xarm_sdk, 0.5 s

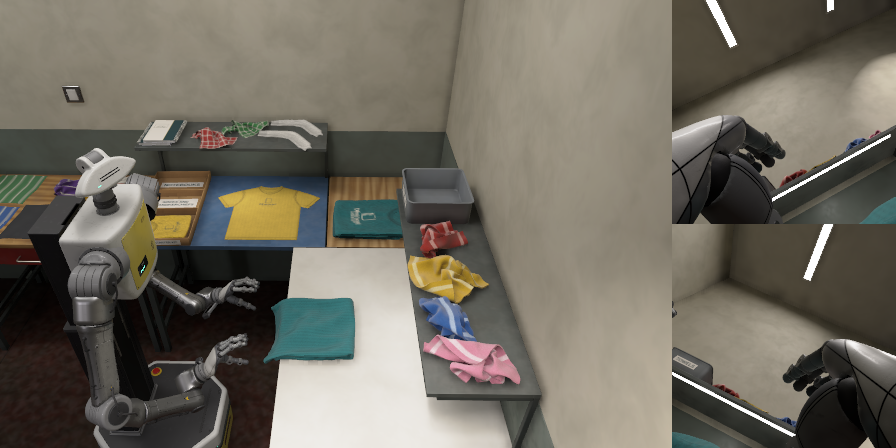R 437 -118 30, 96 26 -7, 6 2 100, 104, tips 9 -10 133, 25 113 134, 7 112 135, -11 114 131. L 439 109 52, 95 -25 -17, -17 4 -98, 104, tips 9 10 133, 25 -113 135, 7 -113 135, -11 -113 132. Base. Camera 771 -1295 1485, -1 80 -61, 100 1 0
right.set_servo_cartesian([436.6, -118.2, 29.7, 93.8, 0.0, 105.2])
right.set_gripper_position(850)
right.move_thumb(8.7, -10.2, 132.9)
right.move_index(24.7, 112.6, 134.5)
right.move_middle(6.6, 112.4, 135.2)
right.move_ring(-11.4, 113.5, 131.1)
left.set_servo_cartesian([439.2, 108.7, 51.5, -100.1, -0.1, -104.7])
left.set_gripper_position(850)
left.move_thumb(8.8, 9.8, 133.1)
left.move_index(25.0, -112.6, 134.8)
left.move_middle(6.6, -112.6, 135.3)
left.move_ring(-11.4, -113.1, 131.6)
base.move(0.0, 0.0, 0.0)

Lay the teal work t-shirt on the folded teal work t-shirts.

right.set_servo_cartesian([438.4, -114.7, 6.1, 89.8, -0.1, 104.8])
right.move_thumb(8.9, -10.3, 133.3)
right.move_middle(6.6, 112.3, 135.2)
right.move_ring(-11.4, 113.4, 131.1)
left.set_servo_cartesian([438.3, 108.2, 5.8, -90.1, 0.2, -105.0])
left.move_thumb(8.2, 10.6, 132.7)
left.move_index(25.0, -112.7, 135.1)
left.move_middle(6.6, -112.7, 135.3)
left.move_ring(-11.4, -113.4, 130.8)
base.move(-0.1, 0.0, 0.0)
